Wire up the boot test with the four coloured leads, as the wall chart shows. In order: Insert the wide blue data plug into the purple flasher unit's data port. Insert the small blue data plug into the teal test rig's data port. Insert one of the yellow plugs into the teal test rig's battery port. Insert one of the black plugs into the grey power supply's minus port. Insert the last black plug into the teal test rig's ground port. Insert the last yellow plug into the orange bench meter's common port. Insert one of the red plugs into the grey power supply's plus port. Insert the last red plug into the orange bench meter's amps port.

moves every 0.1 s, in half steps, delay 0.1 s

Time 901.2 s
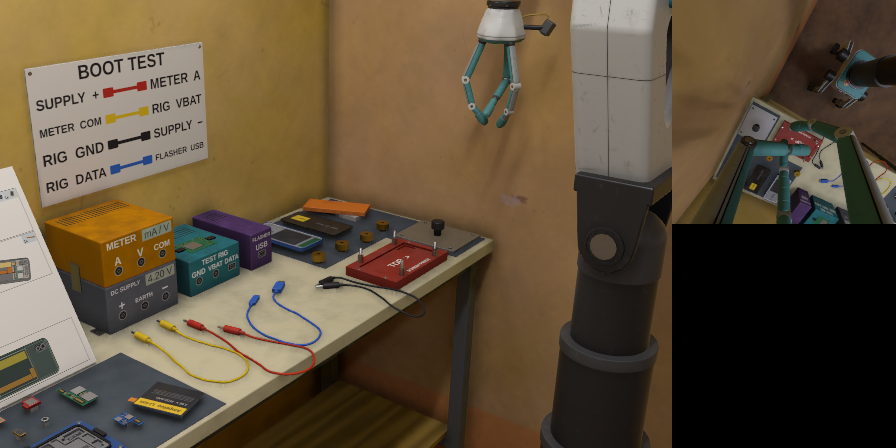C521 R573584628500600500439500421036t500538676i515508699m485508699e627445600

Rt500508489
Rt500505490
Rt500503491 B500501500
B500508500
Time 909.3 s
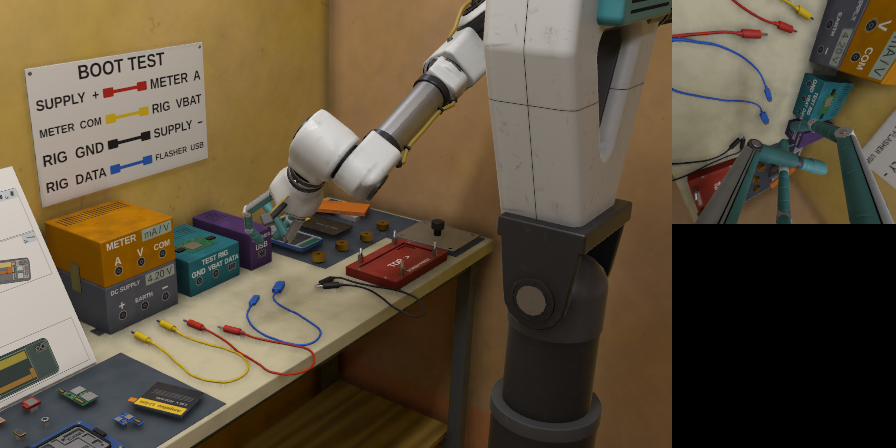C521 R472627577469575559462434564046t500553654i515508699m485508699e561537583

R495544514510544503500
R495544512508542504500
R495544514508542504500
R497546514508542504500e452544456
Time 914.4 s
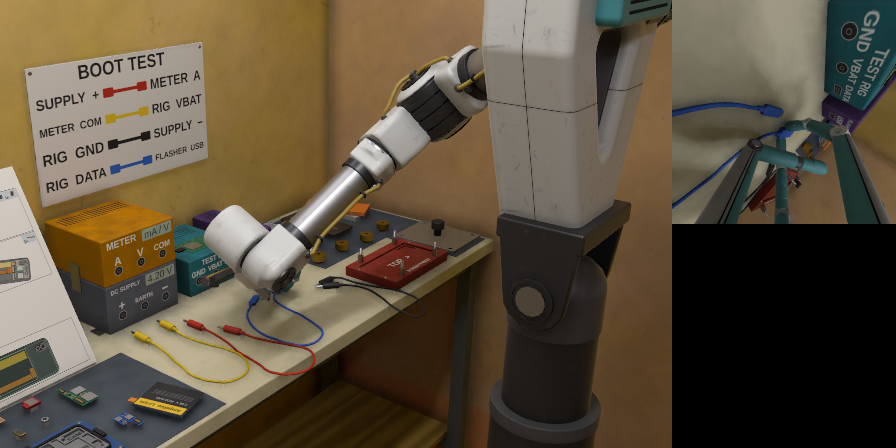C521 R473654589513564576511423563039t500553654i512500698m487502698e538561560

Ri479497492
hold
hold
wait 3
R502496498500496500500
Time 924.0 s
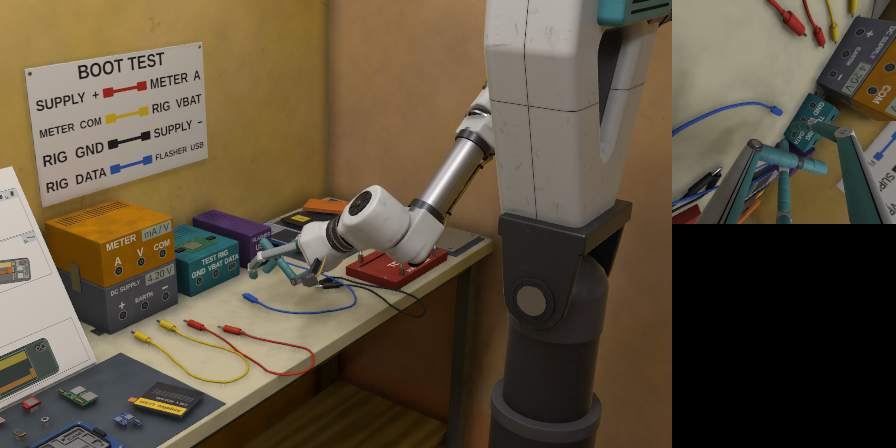C521 R468645581435558550454418535046t500553654i515509699m484508699e578549582

R499500486
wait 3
Ri498499500m502499500
hold
hold
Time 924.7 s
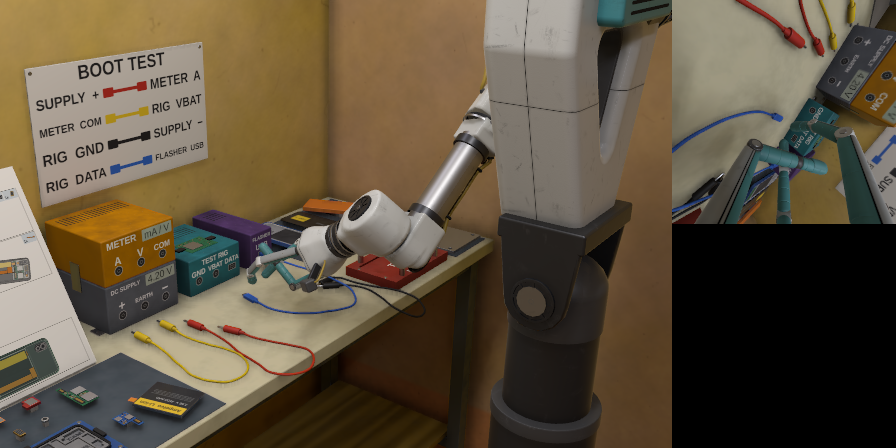C521 R468646578435558549454418535045t500553654i514508699m485508699e576550581

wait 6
R496502498502506500500
R492508496502516500500
R482520497502526500500
R478532497500532500500
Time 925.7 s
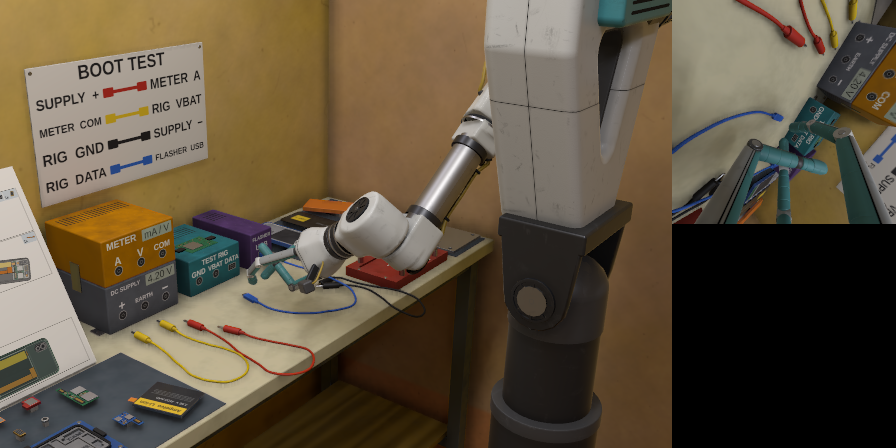C521 R468646579436557552455418536044t500553654i513508699m486507699e575552580

R478540497500526500500e450542467
R484542497e462532472
R492534498
R498526498
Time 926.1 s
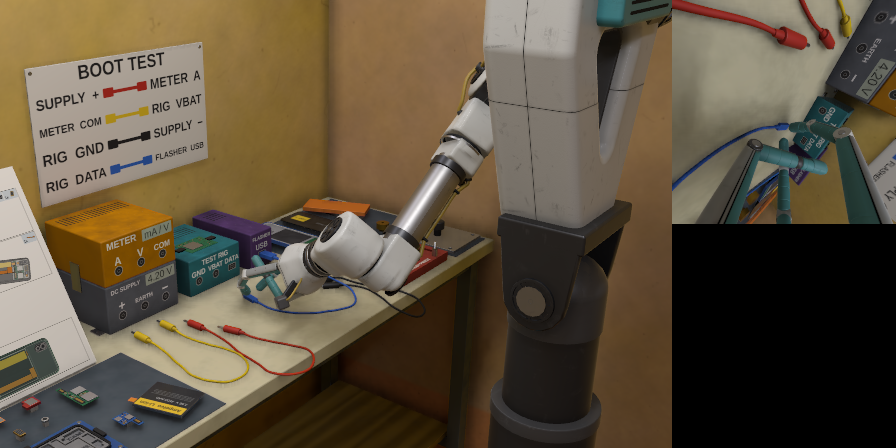C521 R464653579445557560461418542044t500553654i513508699m486507699e566559575

hold
hold
Ri501498501
R500500500500500500500i502497501m501497501
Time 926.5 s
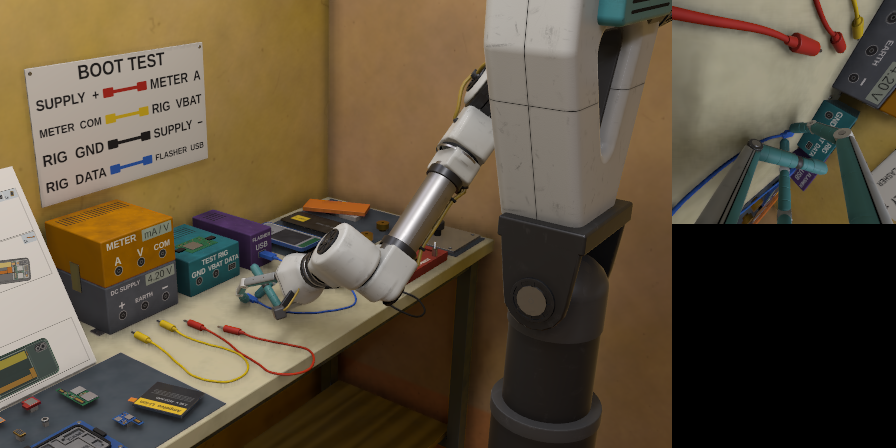C521 R464656579445557561461418542044t500553654i513509699m486509699e565561573

Ri502495501m502496501
Ri503494501m502494501
Ri483486492m518487492
Rm517488492
Rm514489493
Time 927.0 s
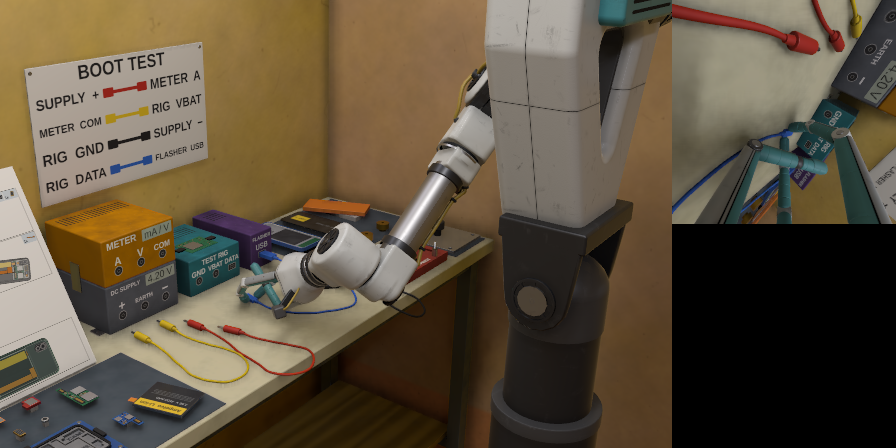C521 R464655580445557561462418542039t500553654i511506699m490506699e565561573

R504506496i486490494m511492495
Ri486491495
hold
Ri487491495
hold
hold
Ri488490495
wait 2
R504498496
R504492496
R504490496
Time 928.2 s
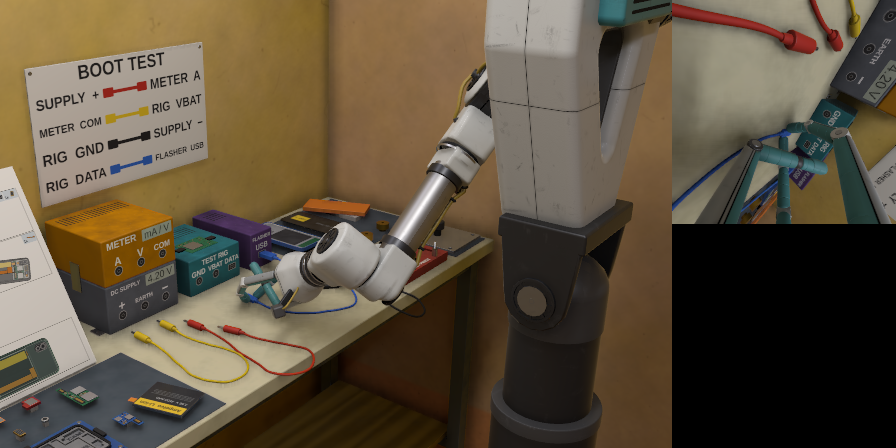C521 R464655580445557561462418542038t500553654i511504699m490505699e565561573

Ri488493495m512496496
Ri488496496m511499497
Ri488497496
hold
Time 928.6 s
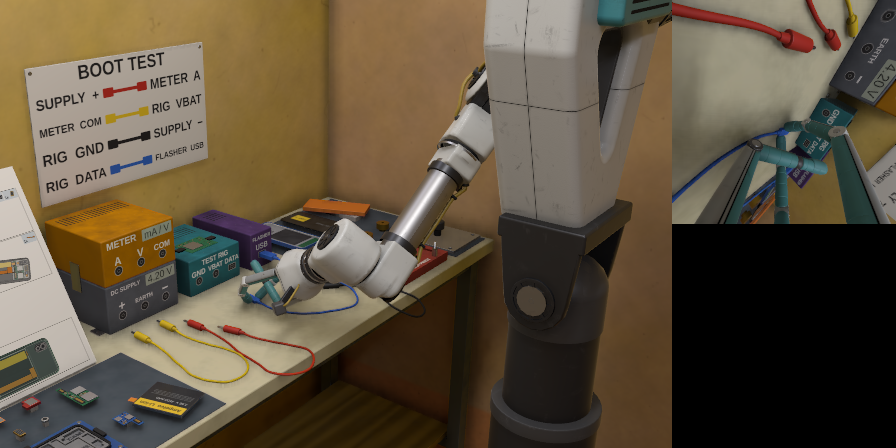C521 R464654580445557561462418542037t500553654i511500698m490500698e566560574

hold
Ri493501500m506502500
Ri478496492m522495492
Ri478496491m522494491
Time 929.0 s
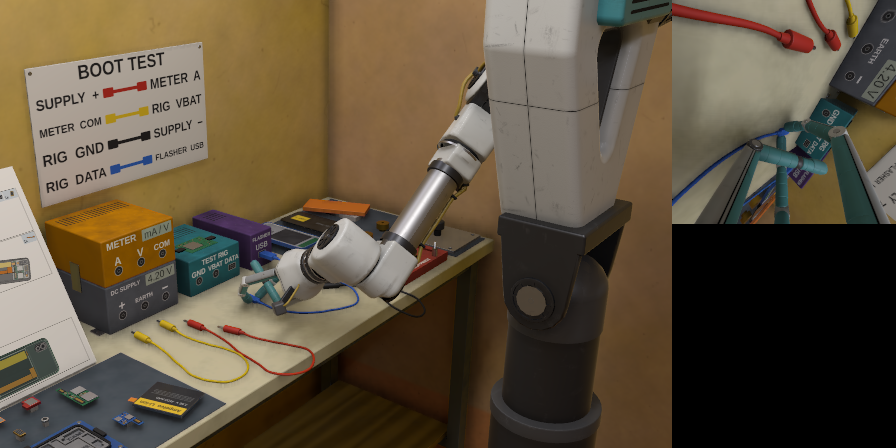C521 R464654579445557561462418542037t500553654i510500698m489502699e566560574

hold
hold
Ri480497492m522496491
hold
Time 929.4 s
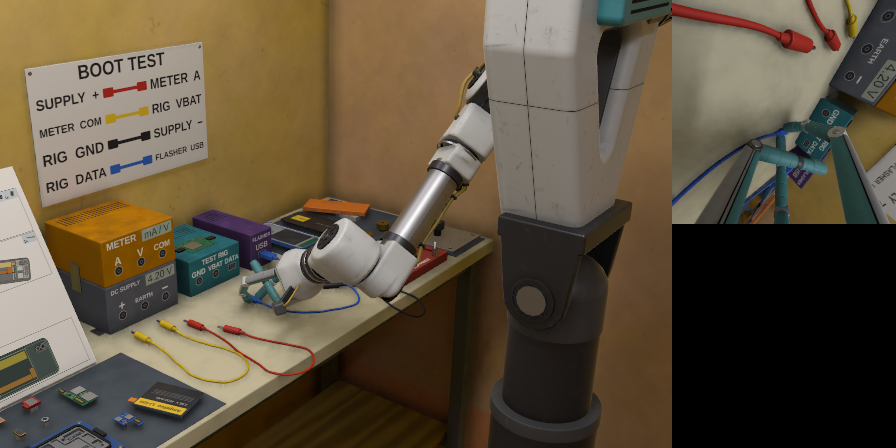C521 R464654579445557561462418542036t500553654i509500698m490500698e566560574

hold
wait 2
R502490500500498500500
R502482506500496500500
R505470520502492502500
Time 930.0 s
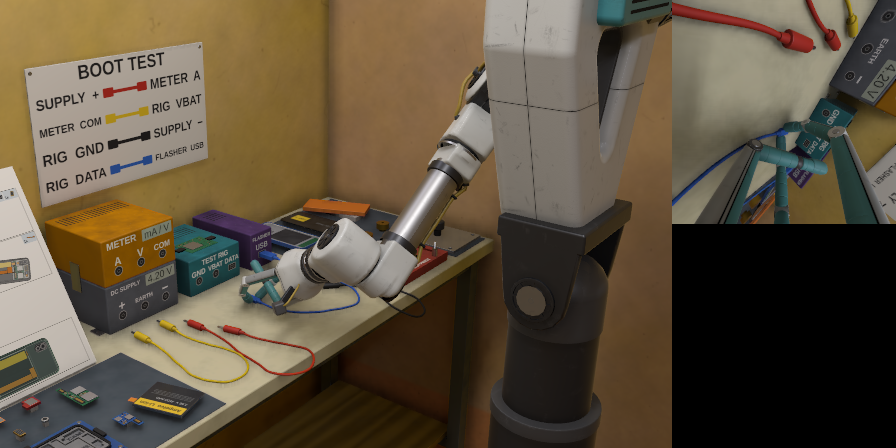C521 R464654579445557561461418542036t500553654i510500698m490500698e566560574

R506462536502488502500e532462528
R503468558502486502500e538454532
R496480576502484502500e534458528
R484494575502484502500e521472517
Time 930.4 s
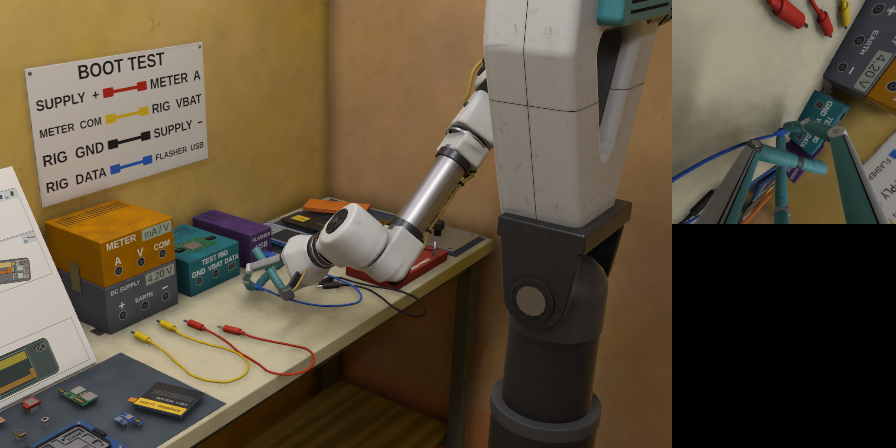C521 R465649585441556558460417539036t500553654i510499698m490500698e571554578

R473498563502486502500e507484510
R472500542500490502500e494494502
R475500525
hold
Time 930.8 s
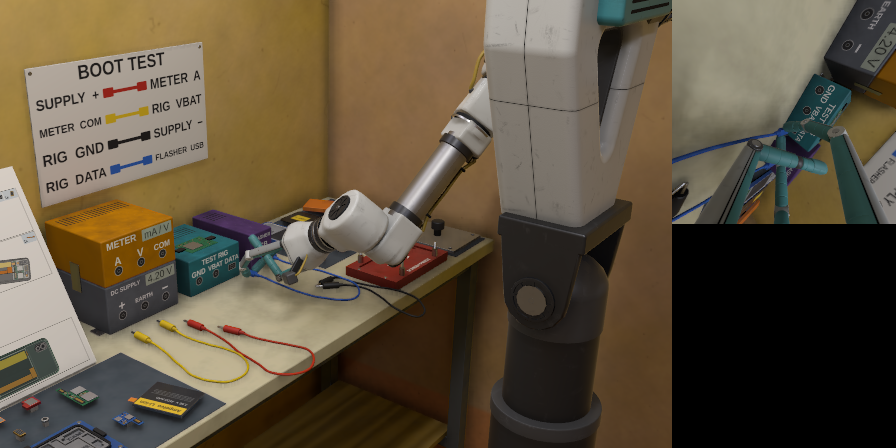C521 R461649596436555553457417535036t500553654i510499698m490500698e572551580

hold
R498496498
hold
hold
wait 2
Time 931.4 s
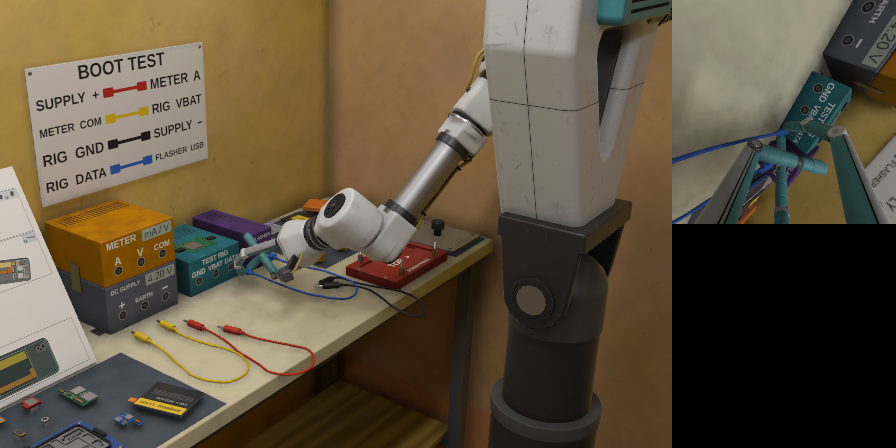C521 R459649598435555552457417535036t500553654i510499698m490500698e572551580

R498498500502500502500
R494496502
R490496505502500502500
R488496507502500502500
R488496507
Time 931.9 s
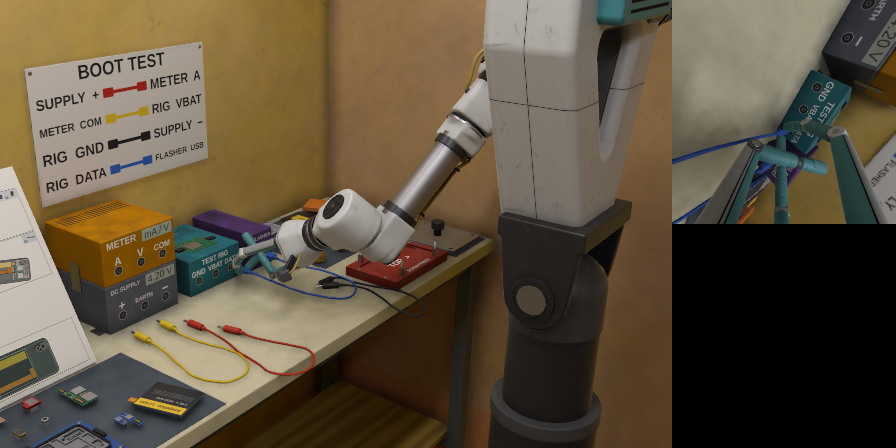C521 R458649599435554553458416534036t500553654i510499698m490500698e571551580

R490498505
R492496502
hold
hold
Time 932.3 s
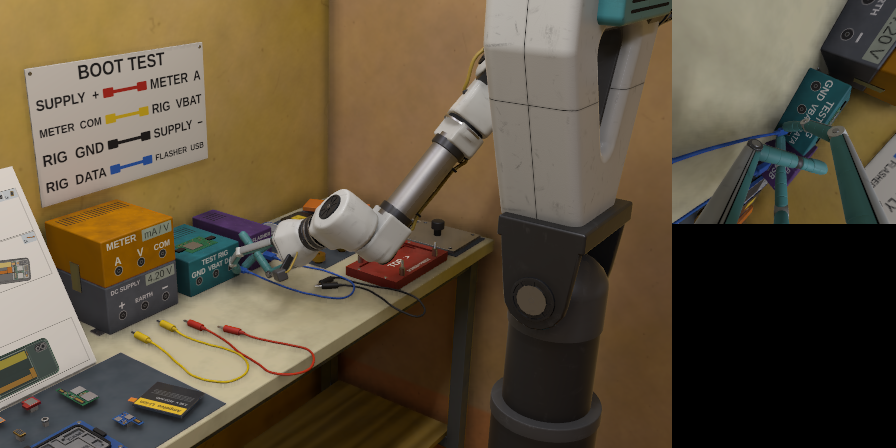C521 R456649600434554553459416534036t500553654i510498697m490499698e570552580

hold
R496496500
R494496502
R490494507
R488494509
R486494509
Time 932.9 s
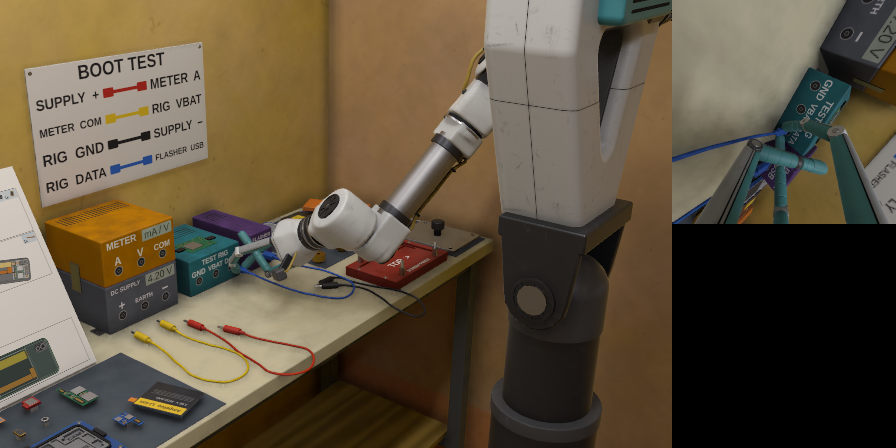C521 R456649600434554553459416534036t500553654i510497697m490498697e570552579

R488494507
hold
hold
hold
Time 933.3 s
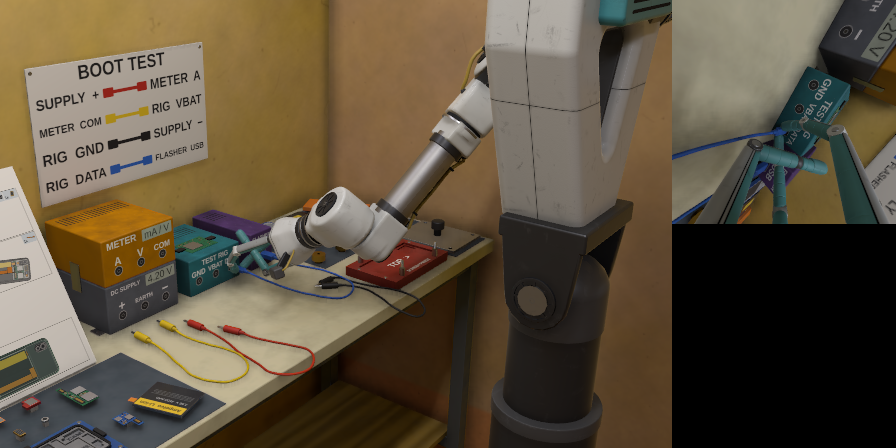C521 R455648601434554553458416534037t500553654i510496696m490496696e569552579

R492496506
R490496507
R488494509
R486494509
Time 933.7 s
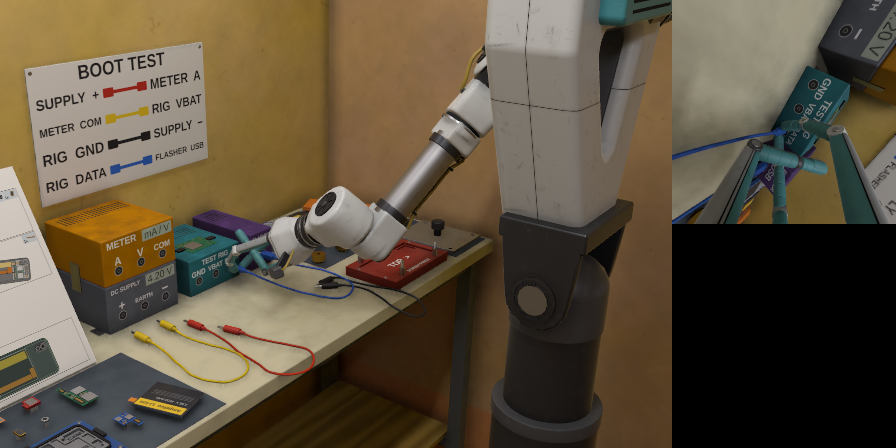C521 R454648601434554553458416534037t500553654i510496696m490496696e569552579

R486494509
R488494509
R488494509
hold
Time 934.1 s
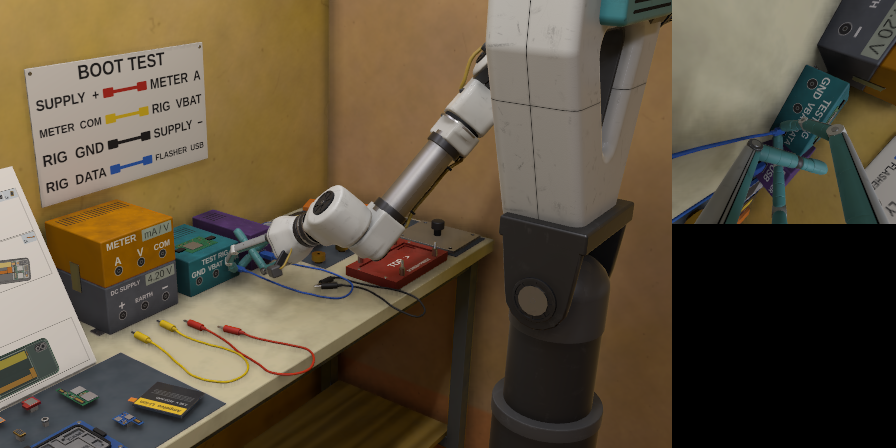C521 R454648602435554553458416534038t500553654i509494695m490495696e569552579

hold
hold
R494496502e496496500
R498496500e498496502
R504498496
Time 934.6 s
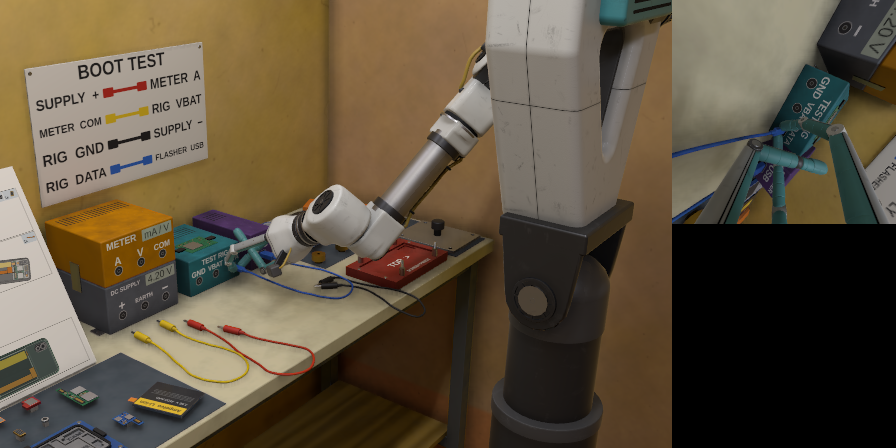C521 R454648602435554553458416534038t500553654i509494695m490495696e568551579

R508500494
R510500491
R510500491
hold
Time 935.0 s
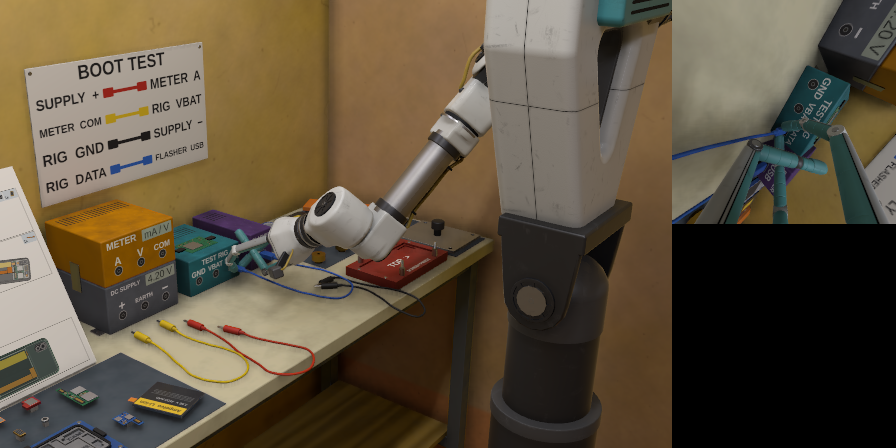C521 R454648601434554553459416534037t500553654i510497697m490498697e569551580

R506498494
hold
hold
Ri509505500m490506500
Ri509505499m491505499
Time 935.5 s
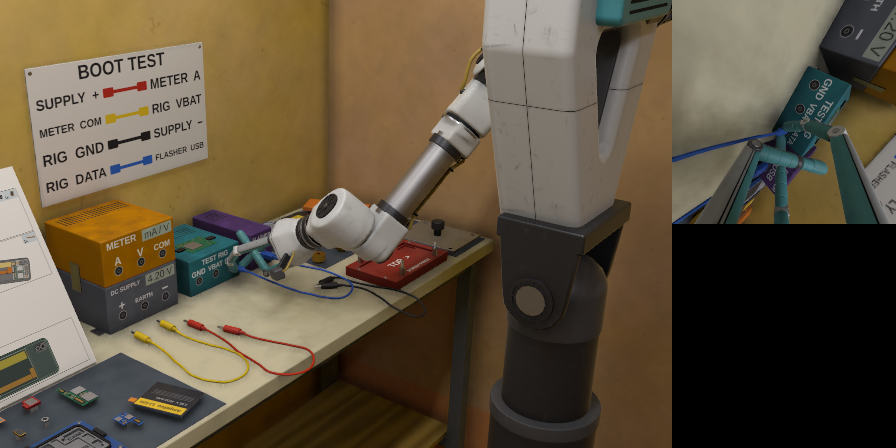C521 R455649601434553553459415534036t500553654i510499697m490500698e569552580

Ri509504498m491504498
Ri505504500m495503500
Ri498503502m502502502
Ri495503503m504502503
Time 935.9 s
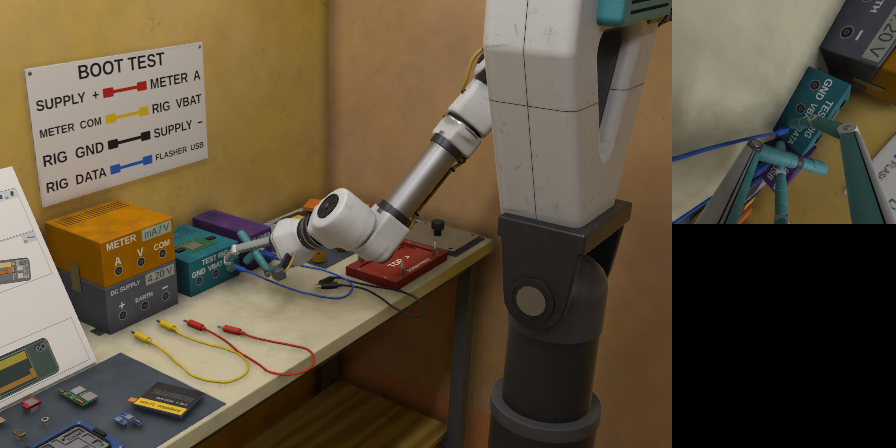C521 R455649601434554553459416534049t500553654i519504696m481505697e570552580

Ri495502502m505501502
Ri497501501m503501501
Rm502501500
hold
hold
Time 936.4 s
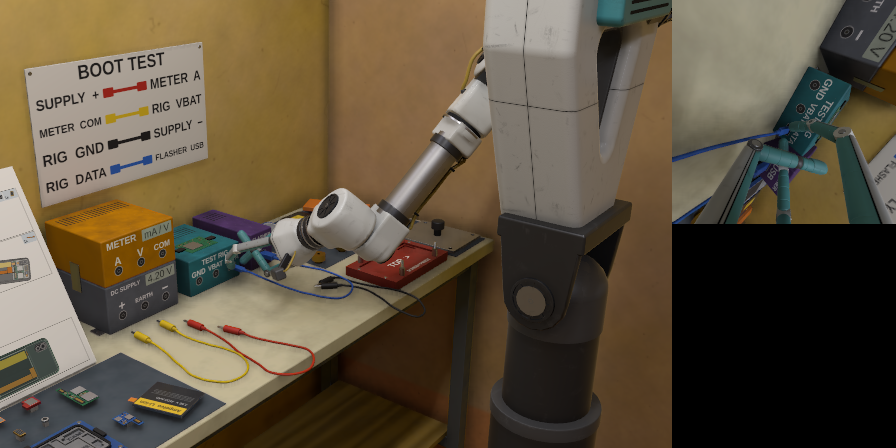C521 R455649601434554553459416534044t500553654i514507699m486508699e570552580

R506486494
R507476486
R504462464500500498500
R497456436496500496500e494478508
R479462407491500490500e466480502
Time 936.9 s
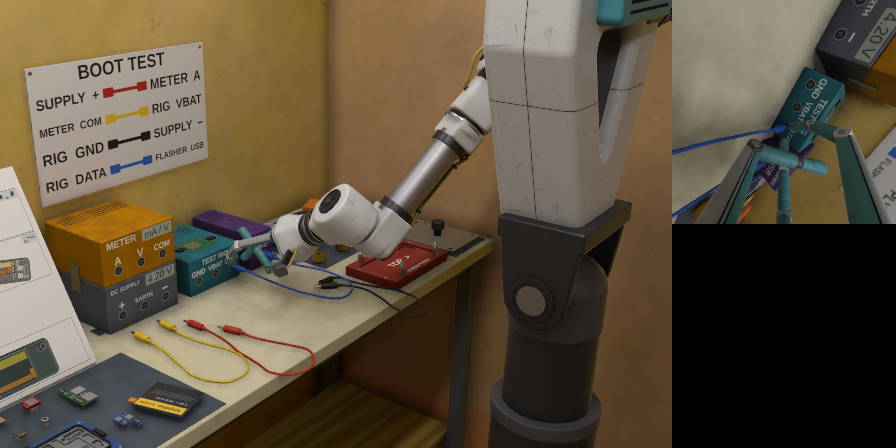C521 R456646599434554553458416534044t500553654i514507699m486508699e571550580

R462472388489500485500e442484493
R447482375487500481500e423490484
R443488371485500479500e415490478
R443492371483500479500e408494471
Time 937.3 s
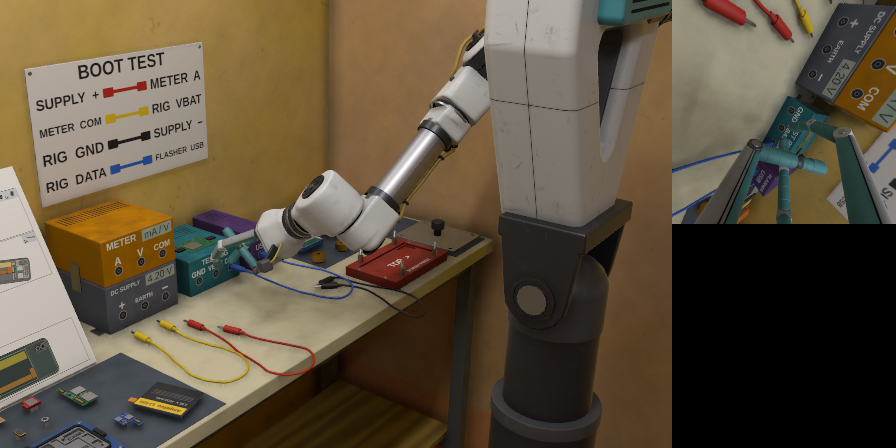C521 R451641581439561550453421539044t500553654i514507699m486508699e563547580

R441496375483500479500e408494465
R446498385483500479500e410494461
R450498396485500479500
R464498422487500483500
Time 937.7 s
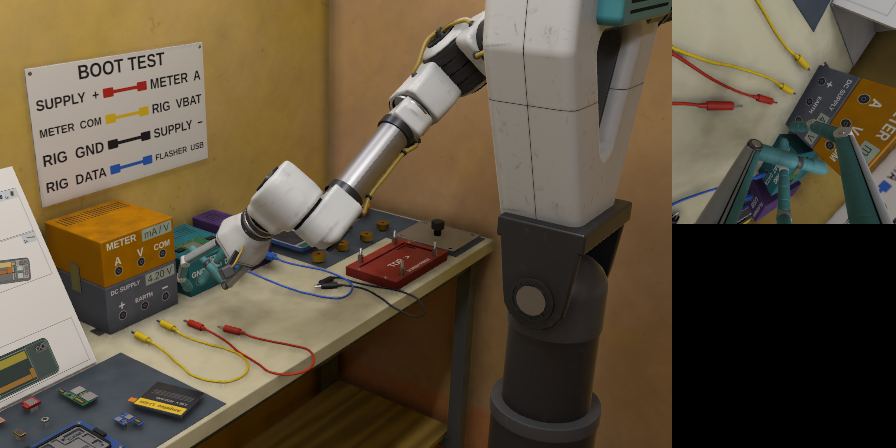C521 R442641560447573543443432546044t500553654i514507699m486508699e547546574

R475498445491500488500
R487496473496500494500
hold
hold
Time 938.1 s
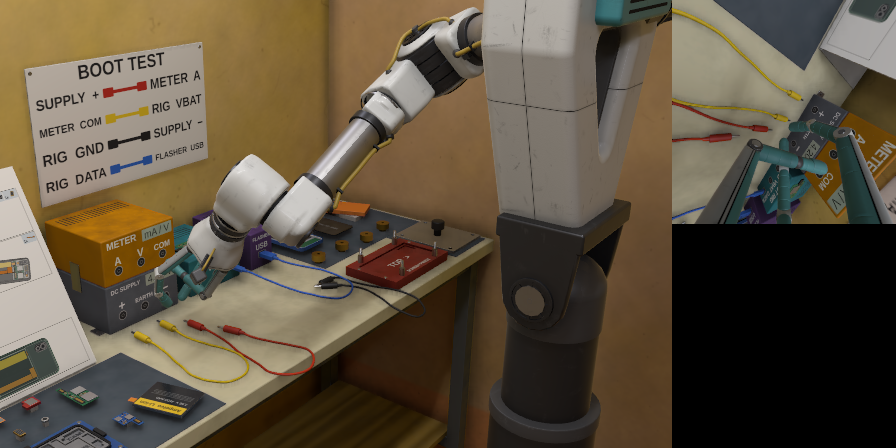C521 R437642549453580538438439550044t500553654i514507699m486508699e538546569

R502498498
hold
hold
Ri496498500m504498500
hold
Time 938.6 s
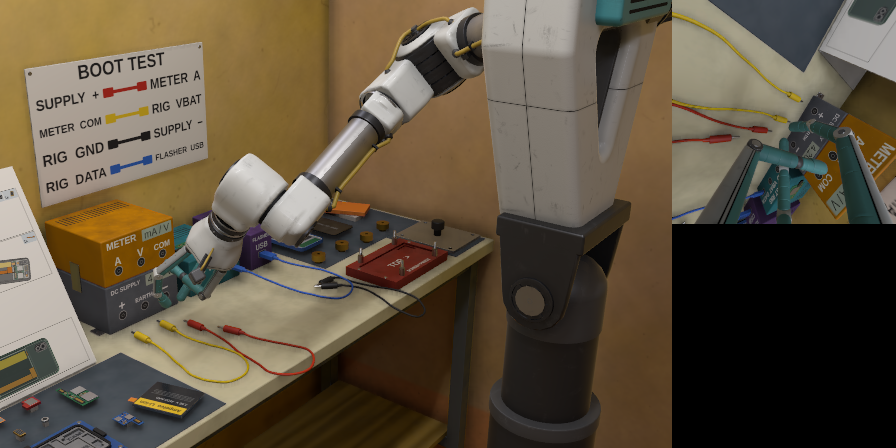C521 R437642549453580538438440550044t500553654i514507699m486508699e538546569

hold
hold
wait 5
R500502498
R500508498
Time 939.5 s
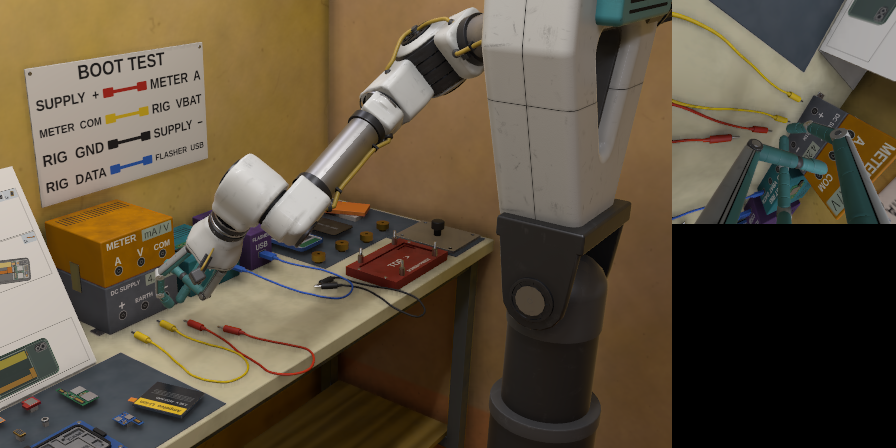C521 R437642549453580538438440550038t500553654i510505699m490506699e538546569

R500518498
R500528496500502500500e498512492
R500540496e495520486
R500546496e495524484
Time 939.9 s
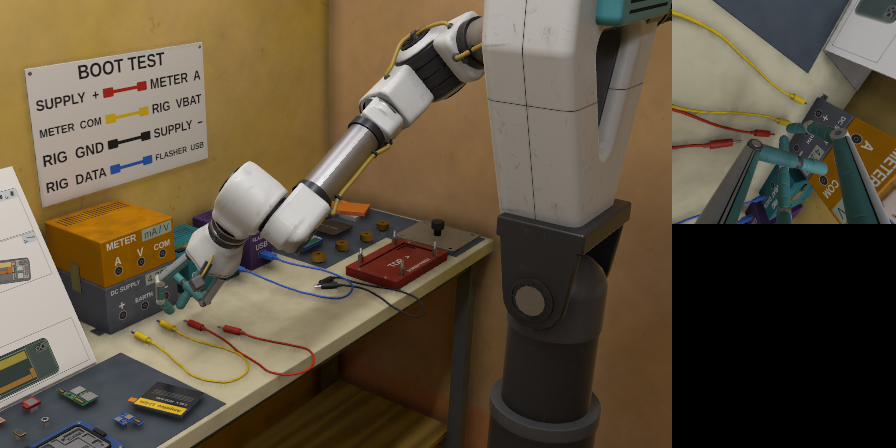C521 R437645549453580538438440550038t500553654i510505699m490506699e538548568

R498546498e497526484
R498538502
R494524504
R492510504
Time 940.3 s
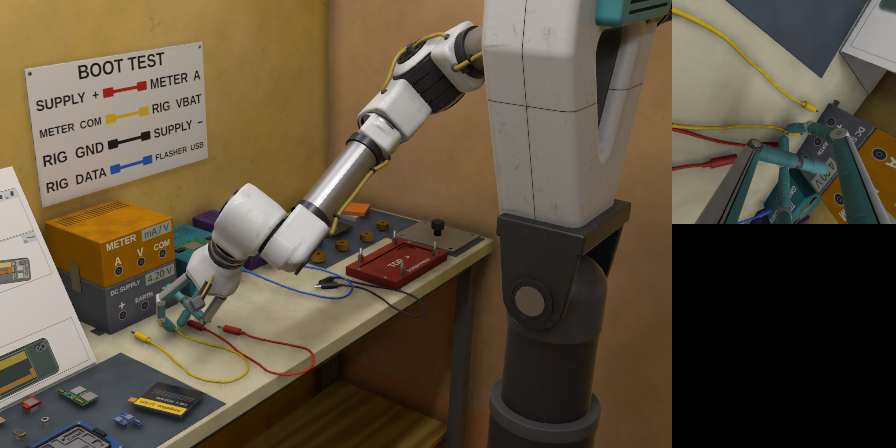C521 R436653549454580538438440551038t500553654i510505699m490506699e537552565

hold
hold
R500498498
hold
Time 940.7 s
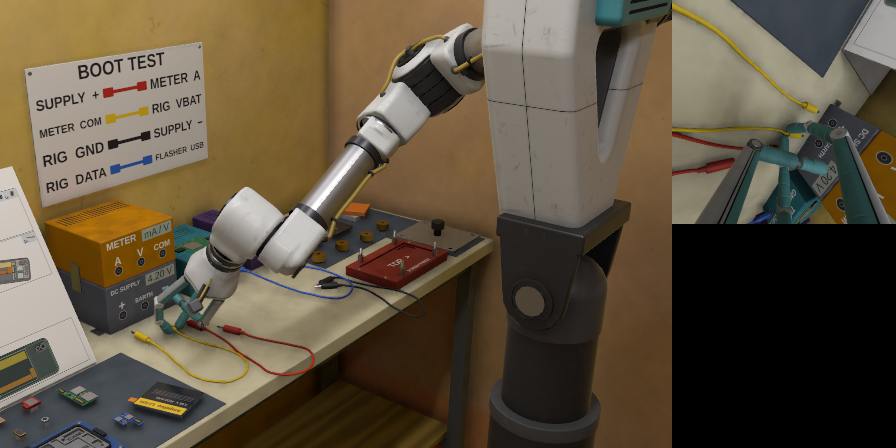C521 R435654550454580538438440551038t500553654i510505699m490506699e536553565

hold
hold
Ri493497499m507496499
hold
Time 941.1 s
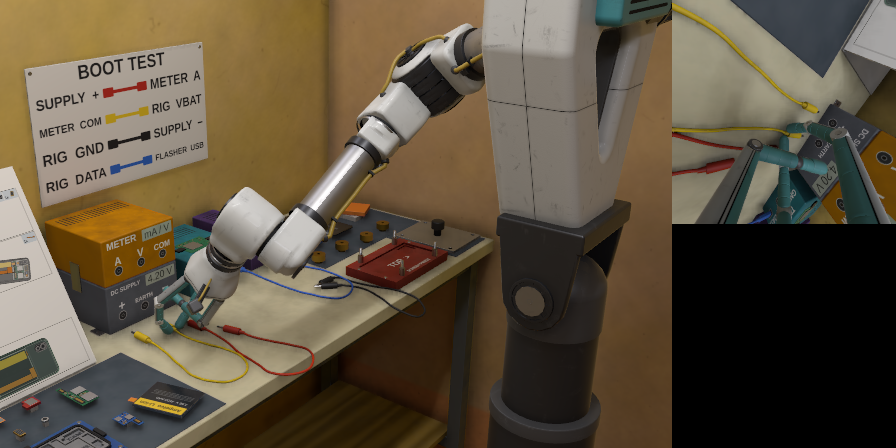C521 R435654550453580538438440551038t500553654i510505699m490506699e536553565

Ri494497499
Ri490496497m510495497
Ri485494495m514494495
Ri482493493m518492492
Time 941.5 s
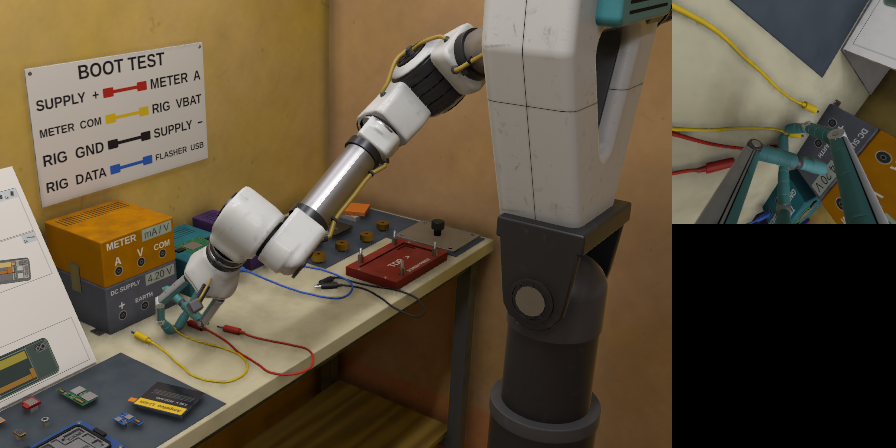C521 R435654550453580538438440551034t500553654i508503700m492503700e536553565

Ri480494492m520492491
Ri478495491m521494491
Ri477497491m522496491
hold
hold
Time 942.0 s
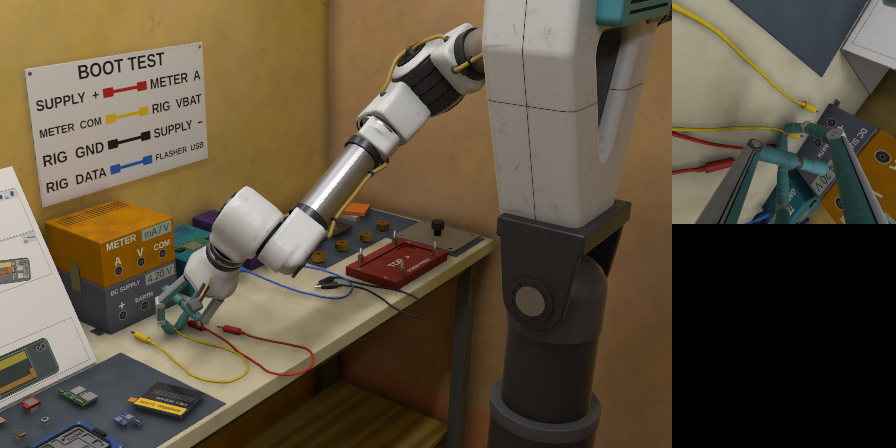C521 R435654550453580538438440551034t500553654i508502699m492502699e536552565

R500496498
R500490498
R500480498
R500470498
R502470496
R502476496
